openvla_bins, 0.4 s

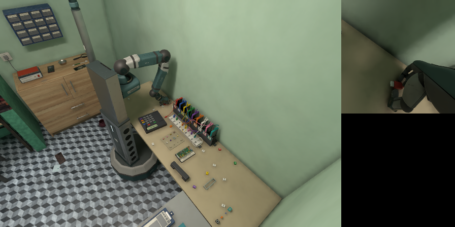R -61 -87 1806, -2 68 74, 91 -30 29, 16, tips 17 25 107, 17 69 108, 7 43 74. Base. Camera 1249, 1 -69 -73

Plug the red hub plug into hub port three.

128 128 128 128 128 128 23 128 131 128 128 124 128 128 128 128 128 128 128
